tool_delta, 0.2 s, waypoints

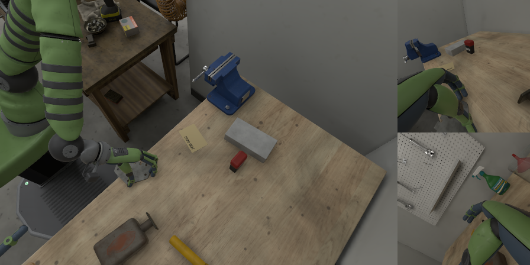R -338 524 -16, 87 2 49, 49 2 -87, 118, tips 15 -28 141, 23 110 144, 6 110 144. L -190 729 220, 16 95 -26, -87 1 -49, 62, tips 15 -2 145, 23 -80 144, 6 -79 144. Camera 748, 0 88 47, 100 0 0

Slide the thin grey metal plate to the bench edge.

R500500500 L503500496500501498499t500498500i500502500m500501500
